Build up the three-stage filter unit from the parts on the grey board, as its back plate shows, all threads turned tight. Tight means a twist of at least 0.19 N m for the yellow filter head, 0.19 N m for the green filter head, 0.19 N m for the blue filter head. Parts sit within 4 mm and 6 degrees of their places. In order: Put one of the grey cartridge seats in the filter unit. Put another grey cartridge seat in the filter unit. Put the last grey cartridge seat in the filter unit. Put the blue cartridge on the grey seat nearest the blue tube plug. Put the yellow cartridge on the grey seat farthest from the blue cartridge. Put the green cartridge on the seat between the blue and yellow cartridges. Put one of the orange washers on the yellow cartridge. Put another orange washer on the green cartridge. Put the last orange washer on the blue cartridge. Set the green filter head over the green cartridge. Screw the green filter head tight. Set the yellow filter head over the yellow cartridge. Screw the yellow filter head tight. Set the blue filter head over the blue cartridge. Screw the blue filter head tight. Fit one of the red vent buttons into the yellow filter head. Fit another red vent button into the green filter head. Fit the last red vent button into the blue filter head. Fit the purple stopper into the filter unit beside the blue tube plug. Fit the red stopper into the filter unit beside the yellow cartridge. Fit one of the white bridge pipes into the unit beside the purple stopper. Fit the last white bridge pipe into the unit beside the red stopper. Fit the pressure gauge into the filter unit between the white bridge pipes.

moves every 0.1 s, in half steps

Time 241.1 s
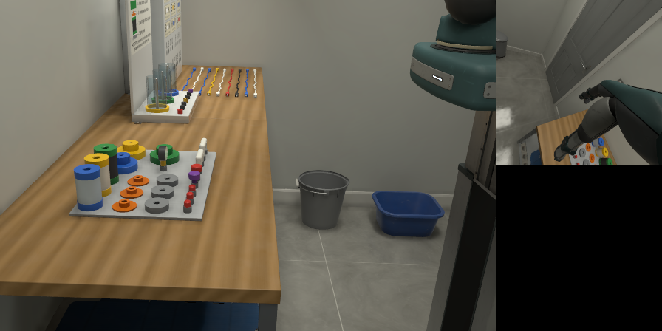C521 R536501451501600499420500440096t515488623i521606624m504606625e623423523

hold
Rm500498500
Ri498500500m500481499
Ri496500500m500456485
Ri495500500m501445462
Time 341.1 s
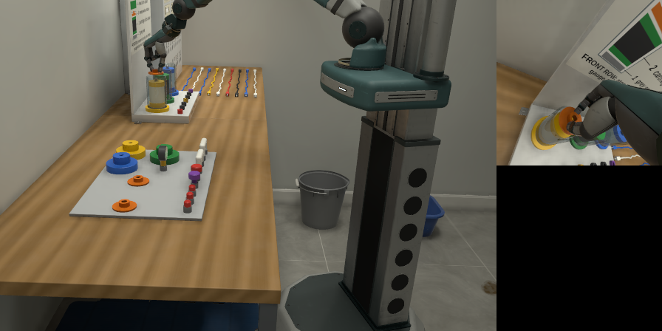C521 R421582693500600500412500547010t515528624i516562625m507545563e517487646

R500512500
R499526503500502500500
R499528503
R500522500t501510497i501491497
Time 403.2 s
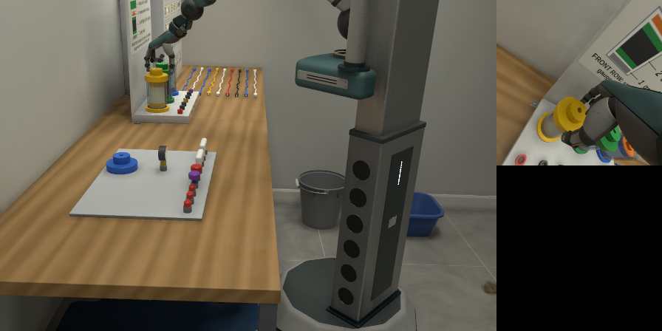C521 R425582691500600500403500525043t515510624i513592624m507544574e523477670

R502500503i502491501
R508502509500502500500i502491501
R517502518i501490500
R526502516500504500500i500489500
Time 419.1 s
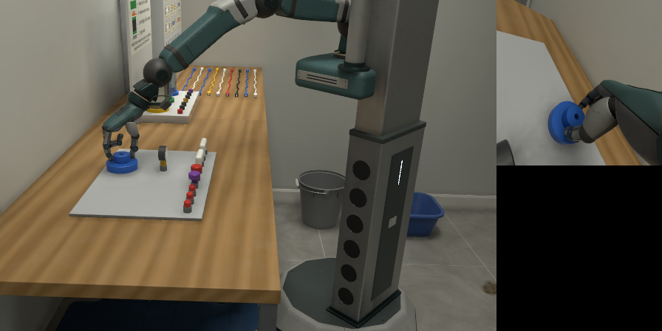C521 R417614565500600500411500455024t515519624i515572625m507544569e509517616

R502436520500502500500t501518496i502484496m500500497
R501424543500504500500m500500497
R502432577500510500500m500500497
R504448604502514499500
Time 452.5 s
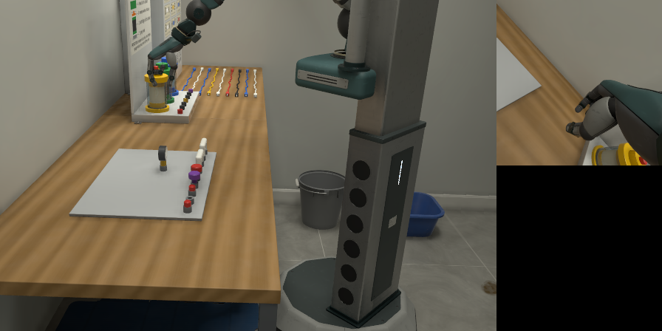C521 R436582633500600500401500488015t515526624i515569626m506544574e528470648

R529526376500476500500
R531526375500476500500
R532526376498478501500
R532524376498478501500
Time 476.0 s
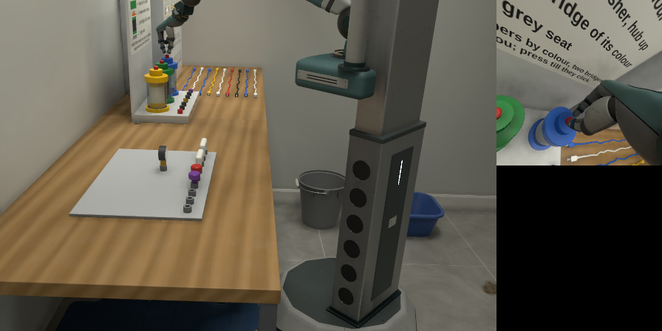C521 R422575753500600500416500554000t515535625i516555626m506544574e520496695

Rt500505500
Rt500505500
Rt500503499
R501502502t500505498i500495499m500500499
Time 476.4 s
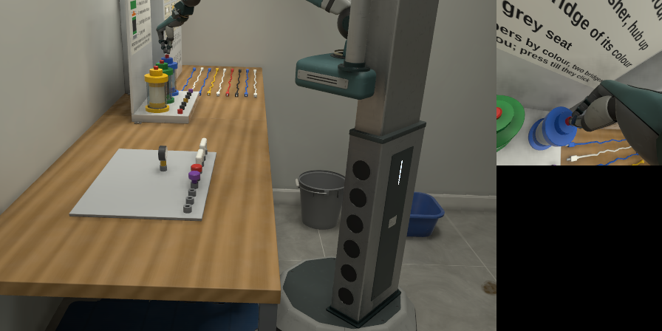C521 R422575753500600500416500554000t515540625i517552625m506544575e520496695

R501510502m501500497
R500516500
R500518500m500500497
R500524500t501509497i501492497m500500497
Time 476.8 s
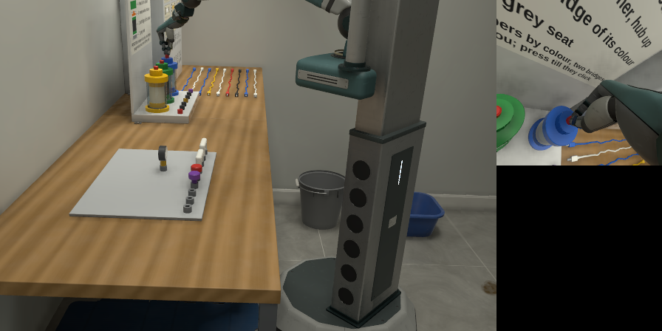C521 R422577753500600500416499554000t515540624i517551625m507544572e519496695

R500530500t501507498i501493498m500500497
R500536500
R500536500
R500536500m500500499
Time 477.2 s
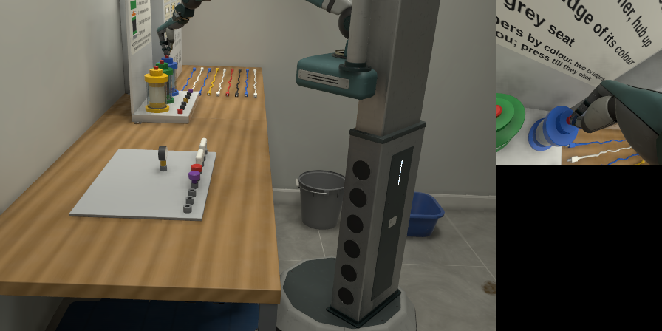C521 R422577753499600501416499554000t515540624i517551625m506544568e519497696

hold
hold
R498514501
R500492500
R500468493
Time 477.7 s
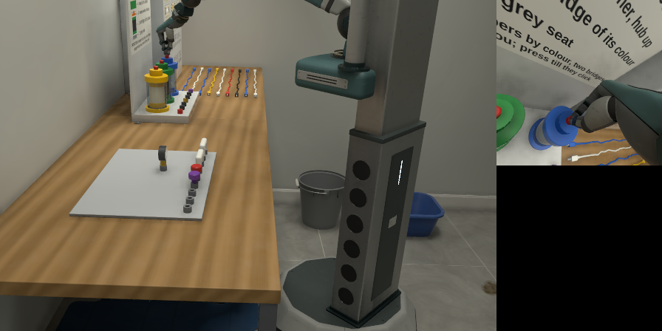C521 R422576753500600500416500554000t515540624i517551625m506544568e519496695

R505450479500498500500
R512466450500494500500t501508497i501492497m500500499
R516494421500492500500t501509497i501491497
R522506395500488500500t502511497i502490496m500500498
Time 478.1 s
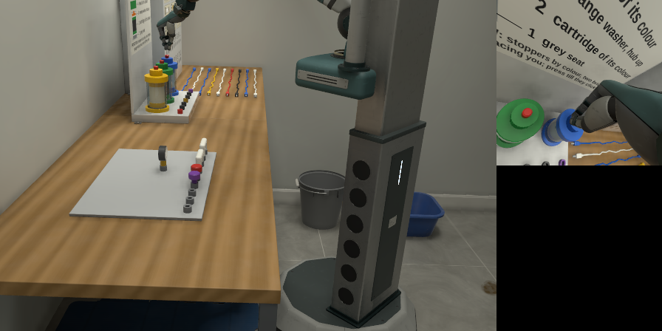C521 R425571740500600500413500549000t515540624i517550625m506544567e523486690

R526504378500484500500
R527506370500482500500t501503498i501498498m500500501
R527510370500482500500t501490500i499512501m500500505
R526516368499482498500t500480500i498523501m500500506
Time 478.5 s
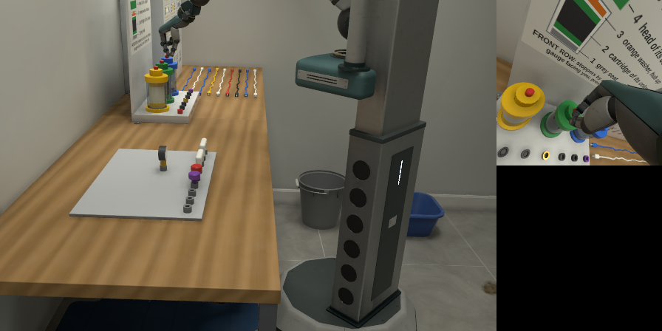C521 R431572712499600501407499537000t516536624i517556625m507544569e528474678

R524520369499482498500t500481501i498521501m500500506
R524524369499480498500i499513499m500499503
R524524369499478498500t500495500m500500502
R524524369499478498500
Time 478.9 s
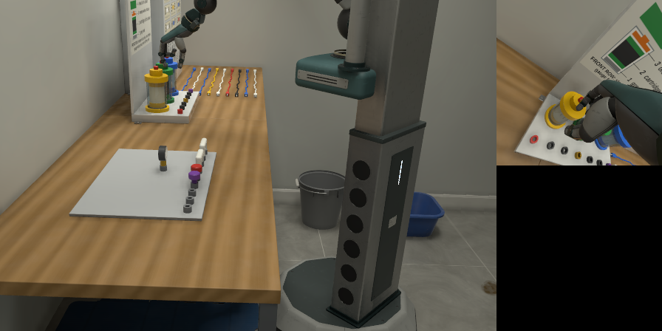C521 R437577685500600501402500522023t515521625i515573625m507543574e531468668

R524524369500478500500
R524524369498476501500
R526526368499476498500
R526524368499476498500
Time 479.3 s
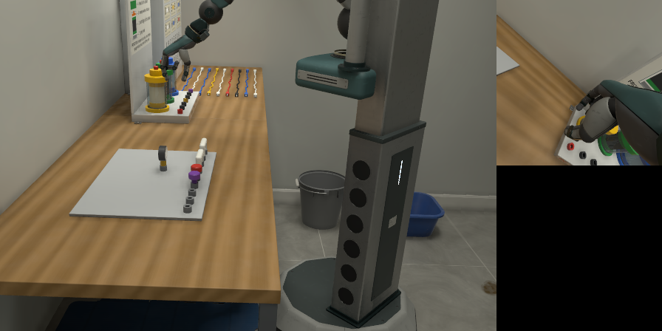C521 R443583657500600500400500504023t515520624i515574625m507544574e532466658

R524524369498474501500
R526524368498474501500
R528524367499474498500
R528524367499474498500
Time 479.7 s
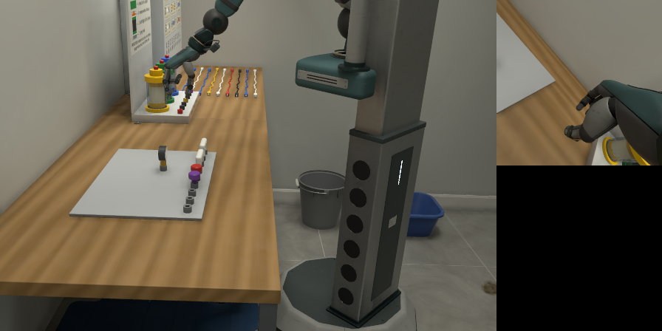C521 R449588629500600500401500484023t515520624i515574625m507544574e532467647

R528526367500474500500
R528526367498474501500
R528524367500474500500
R528524367500474500500
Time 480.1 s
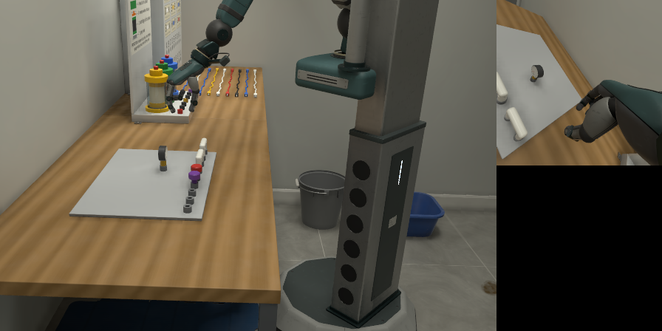C521 R454594602500600500407500464023t515520624i515574625m507544574e530470636

R528524367500474500500
R529524369498476501500
R529524369498476501500
R529524369500476500500
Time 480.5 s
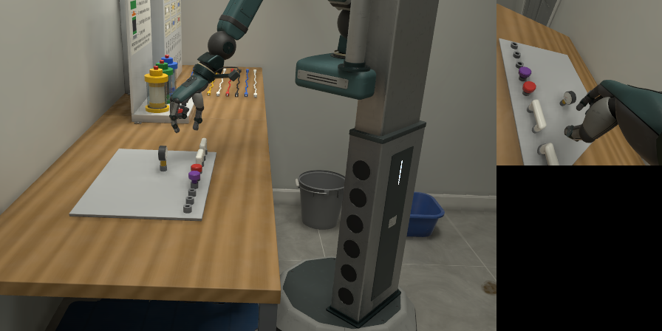C521 R460599574500600500415500447023t515520624i515574625m507544574e530476623

R529524369500478500500
R528524374498480501500
R528524381498480501500
R523520399500484500500
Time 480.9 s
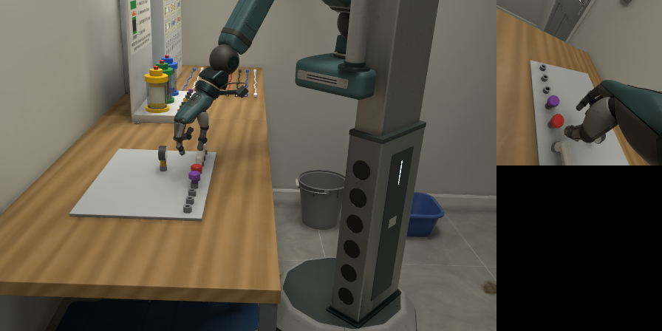C521 R466604548500600500424500434023t515520624i515574625m507544574e530485609

R518516420500488500500
R514514442498492501500
R511512463498496501500
R505506482
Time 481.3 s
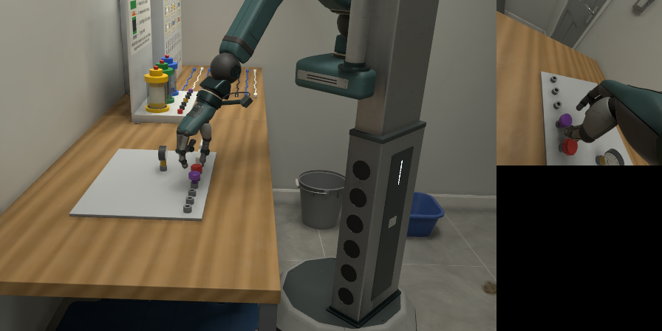C521 R468607537500600500428500431023t515520624i515574625m507544574e531491603

R501502494500500500500
R502498499
hold
hold
hold
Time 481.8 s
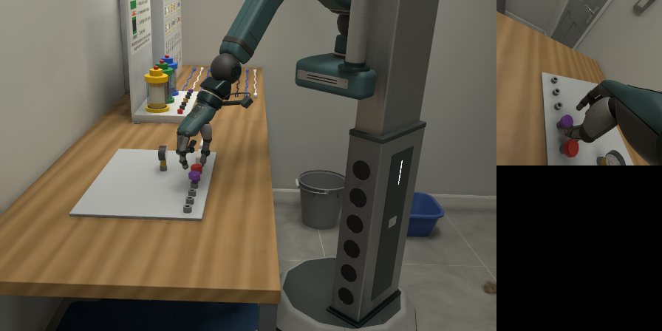C521 R468607537500600500428500430023t515520624i515574625m507544574e531492603

R498512501
R497524499
R499530498
R500528500t500507500i500496500
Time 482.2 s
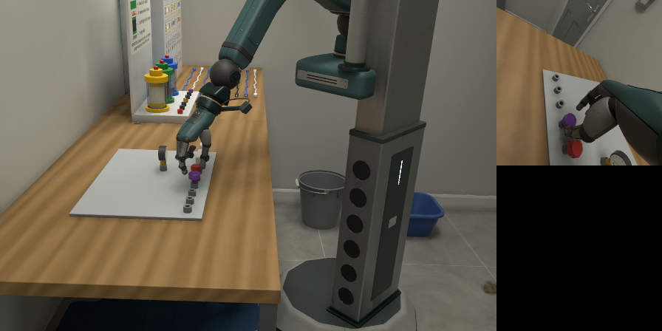C521 R468612536500600500428500430023t515520624i515574625m507544574e529495601

R501522502
R501516502
R500508500t500505500i500496500
Rt500504500
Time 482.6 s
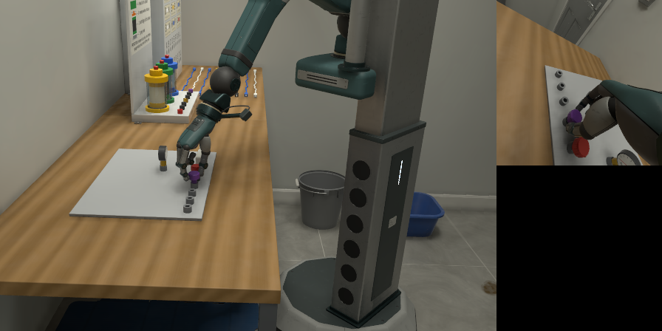C521 R468615536500600500428500431014t515527625i515570625m507544574e529497601

Rt500499500i500496500
Rt500501499i500501500
Rt500508498i500494499m500500499
Rt501516496i501488497m500500497
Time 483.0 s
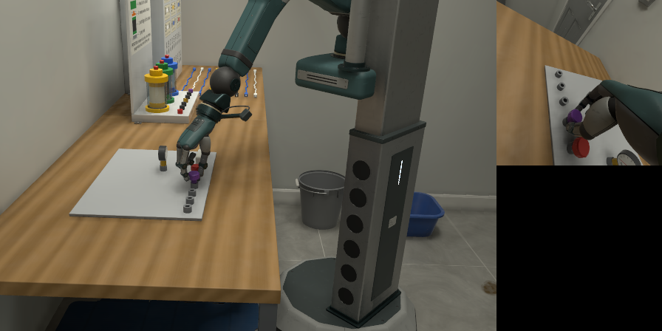C521 R468615536500600500428500431013t515528624i515568625m507544574e529497601

Rt501519495i502483495
Rm500500497
Ri503483495m500500497
Rm500500497
